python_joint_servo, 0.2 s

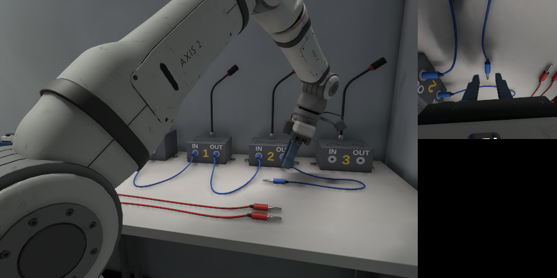R joints 40 45 76 18 70 -129, 563 -342 66, 5 34 -94, -99 16 0, 32. Torso joints 393. Camera -120 -154 288, 98 4 -22, 3 -100 -3
arm.servo_j([0.706, 0.789, 1.335, 0.318, 1.226, -2.252])
arm.gripper.move(0.032)
torso.move(0.393)

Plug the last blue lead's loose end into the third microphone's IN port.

arm.servo_j([0.695, 0.798, 1.394, 0.342, 1.145, -2.221])
